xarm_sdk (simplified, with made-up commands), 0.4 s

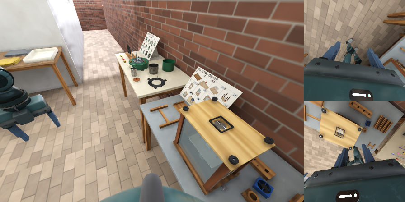R 374 -389 608, 0 0 -100, -48 -88 0, 44. L 375 390 357, 0 0 -100, 64 -76 0, 82. Base. Head 0 40. Camera 114 0 709, 77 0 -64, 0 -100 0
right.set_servo_cartesian([374.4, -389.0, 608.0, -179.9, -0.2, -28.6])
right.set_gripper_position(343)
left.set_servo_cartesian([375.1, 390.0, 356.7, -179.9, 0.0, 40.1])
left.set_gripper_position(635)
base.move(0.0, 0.0, 0.0)
head.move(0.1, 40.0)

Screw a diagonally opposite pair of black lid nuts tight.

right.set_servo_cartesian([375.1, -389.0, 608.1, -179.9, -0.2, -28.6])
left.set_servo_cartesian([375.6, 390.0, 356.6, -179.8, 0.0, 40.1])
base.move(19.4, 17.3, -5.3)
